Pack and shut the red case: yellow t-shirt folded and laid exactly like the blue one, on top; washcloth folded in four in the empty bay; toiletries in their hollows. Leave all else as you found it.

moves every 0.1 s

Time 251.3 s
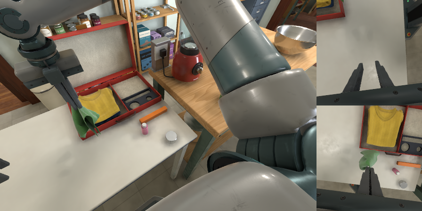C549 R433589327501600500584499555002e511505358 L379618284502600497555496417039e342530212

hold
hold
hold
hold
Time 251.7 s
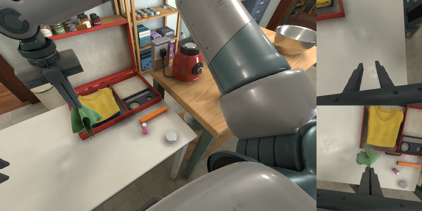C549 R433589327501600500584499555002e511505358 L379618284502600497555497417039e342530212

hold
hold
hold
hold
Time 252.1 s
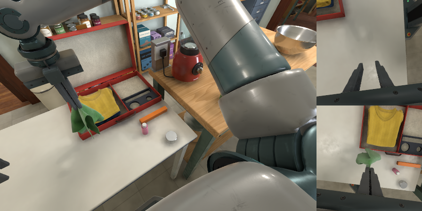C549 R433589327501600500584499555002e511505358 L379618284502600497555496417039e342530212

hold
hold
hold
hold
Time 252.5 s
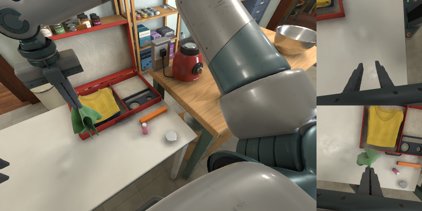C549 R433589327501600500584499555002e511505358 L379618284502600497555496417039e342530212

hold
hold
hold
hold
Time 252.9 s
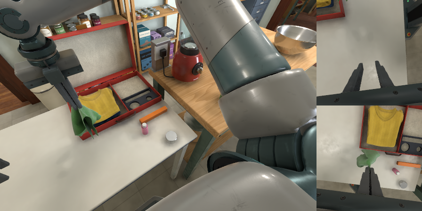C549 R433589327501600500584499555002e511505358 L379618284502600497555496417039e342530212

hold
hold
hold
hold
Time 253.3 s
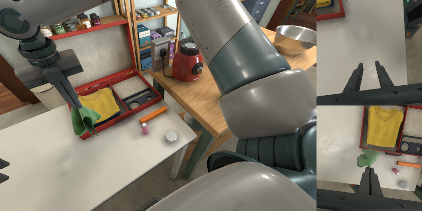C549 R433589327501600500584499555002e511505358 L379618284502600497555496417039e342530212

hold
hold
hold
hold
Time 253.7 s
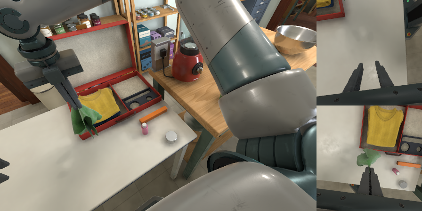C549 R433589327501600500584499555002e511505358 L379618284502600497555496417039e342530212

hold
hold
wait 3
R501508495
R500518491
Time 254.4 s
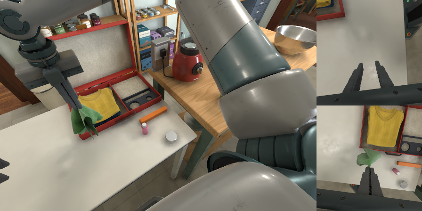C549 R433590327501600500584499555002e510505358 L379618284502600497555497417039e342530212

R500525487
R501527485
R503526484500500501500
R505524484
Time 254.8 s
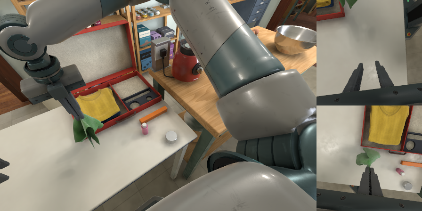C549 R433597323501600500584499555002e507508358 L379618284502600497555496417039e342530212

R507521483
R510519482
R512517481e494504499
R513516480
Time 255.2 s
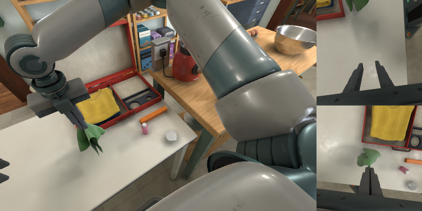C549 R436605317500600501584500555002e505511358 L379618284502600497555496417039e342530212

R514516479
R515517478
R516519478
R516521478
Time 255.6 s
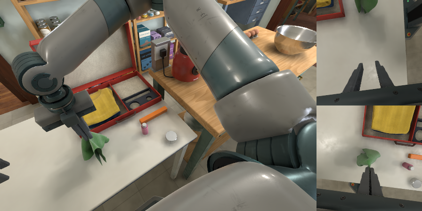C549 R440611310500600501584500555002e503512358 L379618284502600497555497417039e342530212

R516523478
R516524477
R516526477
R516527478
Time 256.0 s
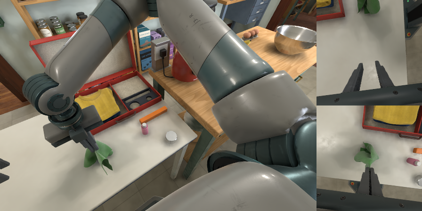C549 R444619303500600501584500555002e499515357 L379618284502600497555496417039e342530212

R516528478e485515497
R516528479e485515496
R516528479
R515529479
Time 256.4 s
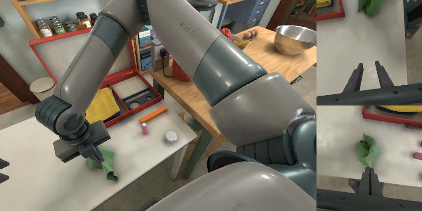C549 R448627297500600500584500555002e494520356 L379618284502600497555496417039e342530212

R515529480
R514529481
R515530481
R514531480
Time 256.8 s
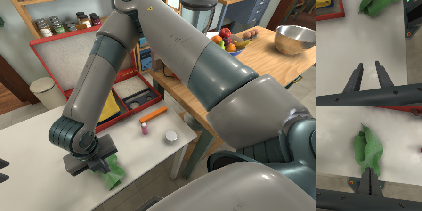C549 R453637290500600500584500555002e489527355 L379617284502600497555497417039e342530212

R514531480
R514530481
R512525484e486525493
R509520488500500500518e490518496
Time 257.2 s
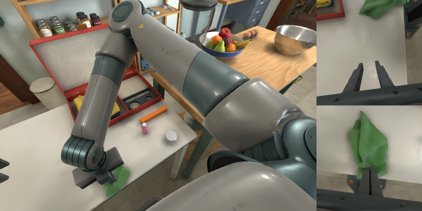C549 R457647285500600500584500555003e484536353 L379618284502600497555497417039e342530212

R506512492
hold
hold
hold
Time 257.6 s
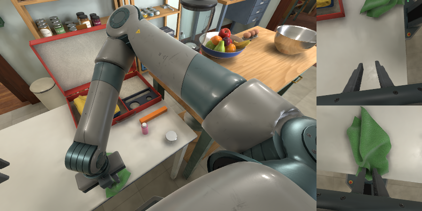C549 R457649283500600500584500555020e482539352 L379618284502600497555497417039e342530212

hold
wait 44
R501499500500500500530
hold
R501497500
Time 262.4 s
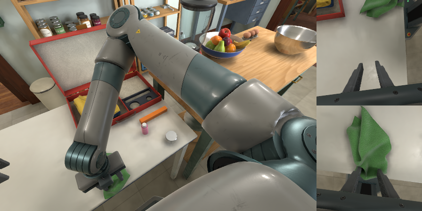C549 R457649283500600500584499555049e482539352 L379618284502600497555496417039e342530212

R502491501
R502483503
R503474506
R503467509500500500496
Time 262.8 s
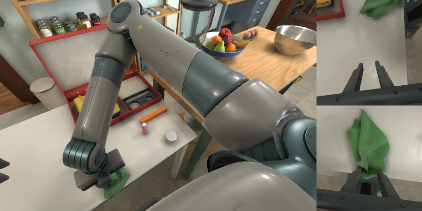C549 R458646284500600500584500555050e483535352 L379618284502600497555496417039e342530212

R502465514
R501466521500500500497
R500468530e534468514
R500470540500500500497
